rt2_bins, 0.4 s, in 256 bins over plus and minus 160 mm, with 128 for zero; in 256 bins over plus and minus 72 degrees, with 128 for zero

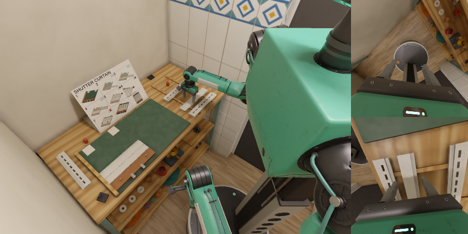R 290 -618 67, -1 0 -100, 77 -63 -1, 67. L 303 81 167, 0 0 -100, 0 -100 0, 74. Base. Camera 377 347 980, 0 -66 -75, -100 0 0

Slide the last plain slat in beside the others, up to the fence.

0 128 128 126 128 128 128 99 128 128 128 128 128 128 84 128 128 128
